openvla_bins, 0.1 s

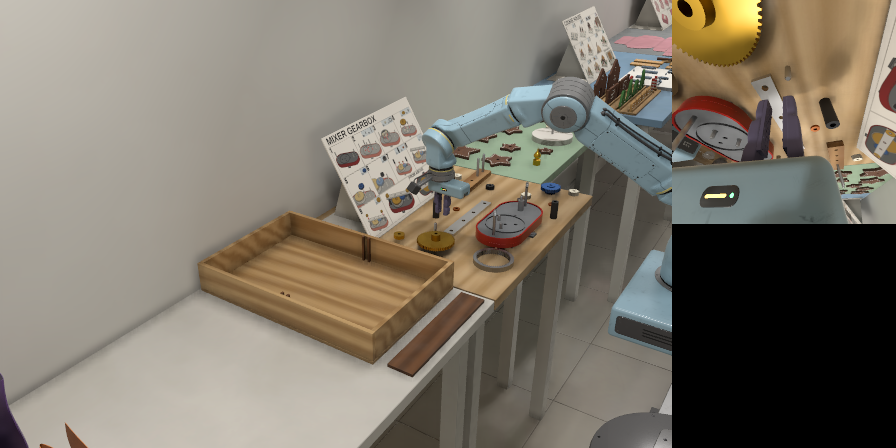R 275 -41 1779, 5 89 45, -73 -28 63, 14. Base. Camera 1702, -4 -89 -46

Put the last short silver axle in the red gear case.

126 132 130 128 128 129 51 128 128 128
